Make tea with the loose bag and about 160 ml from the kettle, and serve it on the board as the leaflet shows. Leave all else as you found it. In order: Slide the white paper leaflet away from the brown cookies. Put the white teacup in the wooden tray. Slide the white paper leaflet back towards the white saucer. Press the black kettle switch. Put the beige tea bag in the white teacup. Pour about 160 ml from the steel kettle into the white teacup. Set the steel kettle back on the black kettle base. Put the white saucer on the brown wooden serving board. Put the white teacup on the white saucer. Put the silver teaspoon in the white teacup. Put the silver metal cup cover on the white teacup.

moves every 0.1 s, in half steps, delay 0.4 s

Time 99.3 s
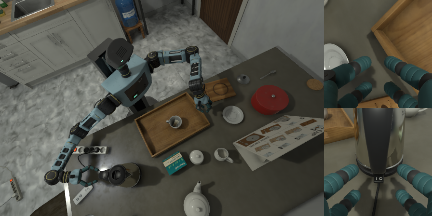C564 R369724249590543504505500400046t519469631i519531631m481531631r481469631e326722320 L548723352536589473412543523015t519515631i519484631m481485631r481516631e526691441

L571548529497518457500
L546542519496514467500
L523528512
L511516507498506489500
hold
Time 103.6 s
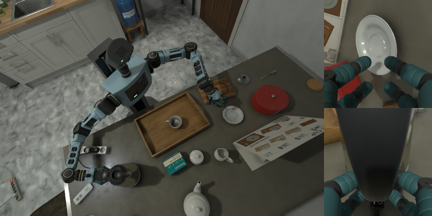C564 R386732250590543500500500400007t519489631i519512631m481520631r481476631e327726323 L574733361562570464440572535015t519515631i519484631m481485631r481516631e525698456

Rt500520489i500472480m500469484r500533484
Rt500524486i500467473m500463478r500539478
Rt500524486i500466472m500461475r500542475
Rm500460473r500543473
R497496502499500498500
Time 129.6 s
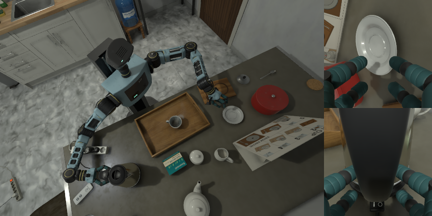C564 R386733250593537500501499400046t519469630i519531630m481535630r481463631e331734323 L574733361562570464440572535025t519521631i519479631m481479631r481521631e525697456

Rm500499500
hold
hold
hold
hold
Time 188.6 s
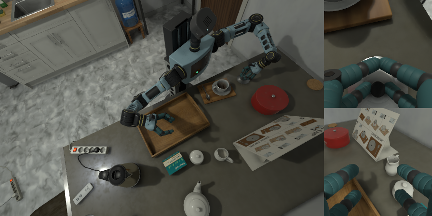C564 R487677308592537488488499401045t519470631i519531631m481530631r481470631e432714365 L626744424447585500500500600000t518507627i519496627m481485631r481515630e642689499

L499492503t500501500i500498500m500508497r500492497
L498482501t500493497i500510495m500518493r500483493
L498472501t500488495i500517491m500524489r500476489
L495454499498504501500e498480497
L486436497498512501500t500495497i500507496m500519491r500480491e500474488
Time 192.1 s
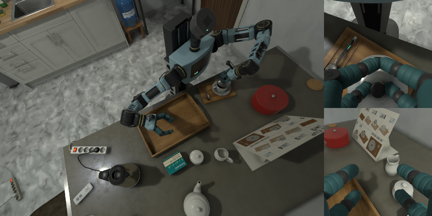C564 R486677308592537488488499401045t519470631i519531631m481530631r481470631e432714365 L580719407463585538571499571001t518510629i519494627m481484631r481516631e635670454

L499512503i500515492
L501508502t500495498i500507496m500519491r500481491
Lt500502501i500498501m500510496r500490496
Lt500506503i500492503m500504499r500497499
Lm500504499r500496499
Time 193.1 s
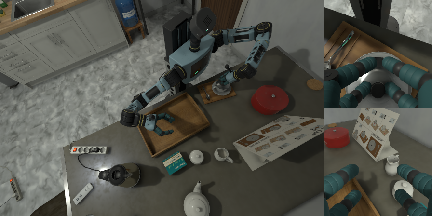C564 R486677308592537488488499401045t519470631i519531631m481530631r481470631e432714365 L580725406463585538571500571006t518513630i519490629m481484631r481516631e636672453

Lt500501500i500501500m500512495r500488495
Lt500504502i500495502m500508497r500492497
Lt500512502i500486503m500498499r500502499
Lt500516503i500480504m500491501r500509501
Lt500513502i500482503m500490501r500510501
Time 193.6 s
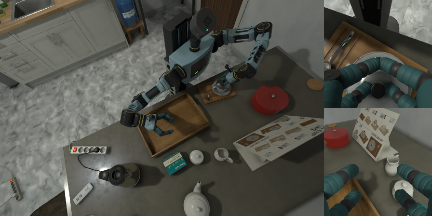C564 R487677308592537488488499401045t519470631i519531631m481530631r481470631e432714365 L580725406463585538571500571000t518508628i519496627m481485631r481515630e636672453

Li500489502
Lm500496500r500504500
Lr500501500
hold
Lt500499500i500501500
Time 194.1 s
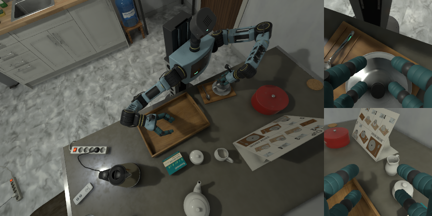C564 R487677308592537488488499401045t519470631i519531631m481530631r481470631e432714365 L580725406463585538571500571033t518525631i519476631m481476631r481524631e636672453

hold
hold
hold
L501496502
L501490502
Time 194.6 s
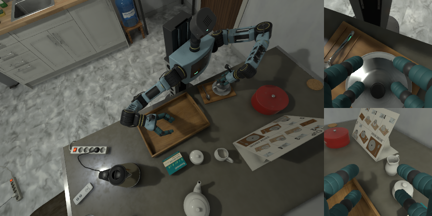C564 R487677308592537488488499401045t519470631i519531631m481530631r481470631e432714365 L580725406463585538571500571034t518525631i519475631m481475631r481525631e636672453

L501478502
L503464501
L509448504
L517434509
L534426522e501476537
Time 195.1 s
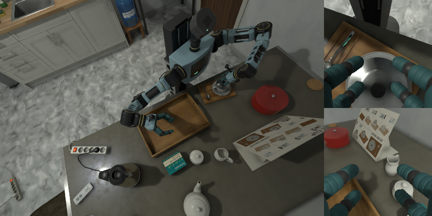C564 R487677308592537488488499401045t519470631i519531631m481530631r481470631e432714365 L580723406463585538571499571033t518525631i519475631m481475631r481525631e636672453

L552420536
L573420554
L588420568500500500500
L597424575e518498587
L595428576e513498583
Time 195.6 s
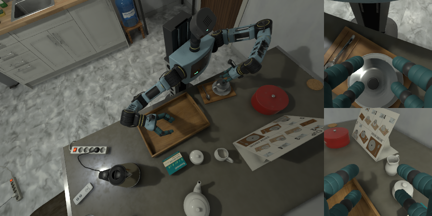C564 R486677308592537488488499401045t519470631i519531631m481530631r481470631e432714365 L585711409463585537570500571033t518525631i519475631m481475631r481525631e636668458

L585438568e504492572
L573446559502500499500e488470566
L555460544e478458553
L539472533e475456541
L522484522e479468524
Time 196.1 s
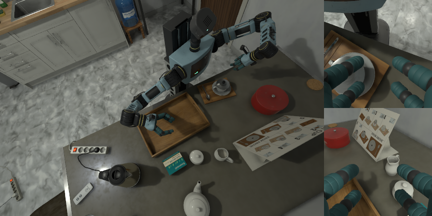C564 R487677308592537488488499401045t519470631i519531631m481530631r481470631e432714365 L601698421462585536570501571033t518525631i519475631m481475631r481525631e638667474

hold
L506496506
hold
hold
hold
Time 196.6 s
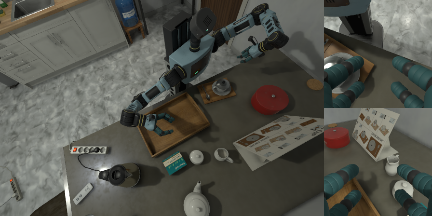C564 R486677308592537488488499401045t519470631i519531631m481530631r481470631e432714365 L608693427462585536570500571033t518525631i519475631m481475631r481525631e635661481

hold
hold
hold
L499502503
hold
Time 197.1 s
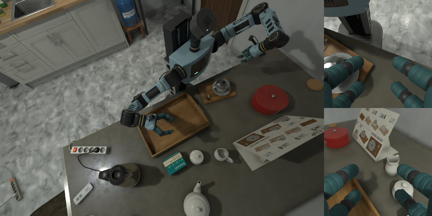C564 R487677308592537488488499401045t519470631i519531631m481530631r481470631e432714364 L608692427463585537570500571033t518525631i519475631m481475631r481525631e635661481

hold
hold
hold
hold
hold
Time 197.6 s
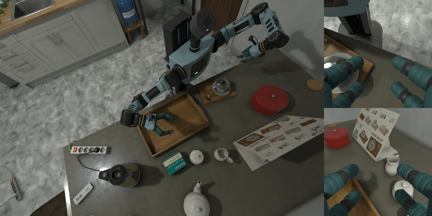C564 R487677308592537488488499401045t519470631i519531631m481530631r481470631e432714364 L608693427463585537570500571033t518525631i519475631m481475631r481525631e635661481

hold
hold
hold
hold
hold
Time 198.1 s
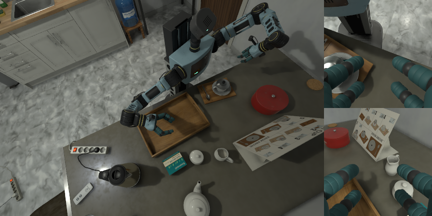C564 R487677308592537488488499401045t519470631i519531631m481530631r481470631e432714364 L608693427463585537570500571033t518525631i519475631m481475631r481525631e635661481

hold
hold
hold
hold
hold
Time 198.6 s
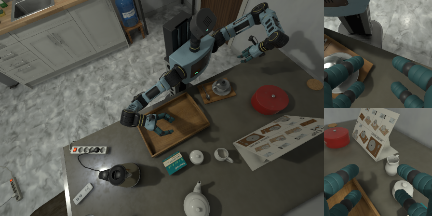C564 R487677308592537488488499401045t519470631i519531631m481530631r481470631e432714364 L608693427463585537570500571033t518525631i519475631m481475631r481525631e635661481

hold
hold
hold
hold
hold
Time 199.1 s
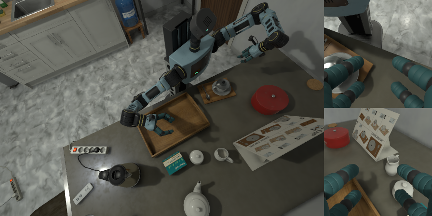C564 R487677308592537488488499401045t519470631i519531631m481530631r481470631e432714364 L608693427463585537570500571033t518525631i519475631m481475631r481525631e635661481

done
